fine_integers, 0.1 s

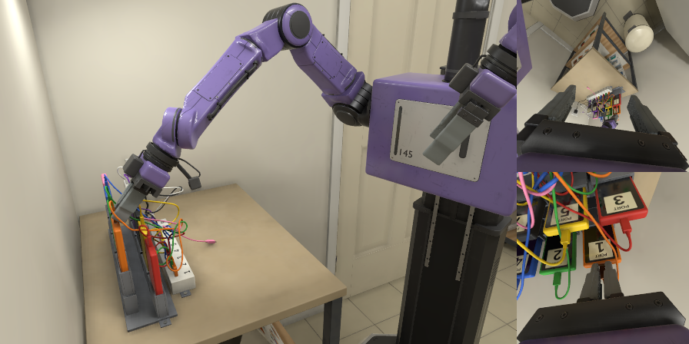R 696 -350 997, 64 -19 -74, 28 96 0, 11. L 346 99 1158, 17 -48 -86, 94 34 0, 94. Base. Camera 926 333 1343, -61 -70 -37, -74 67 -3
69565,-34956,99651,3452,23853,-1371,1091,34581,9927,115802,15345,21895,-4179,9400,0,0,0

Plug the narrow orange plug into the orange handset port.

69702,-35017,99678,3483,23924,-1321,0,34838,9826,115748,15351,21917,-4191,9400,4,5,5
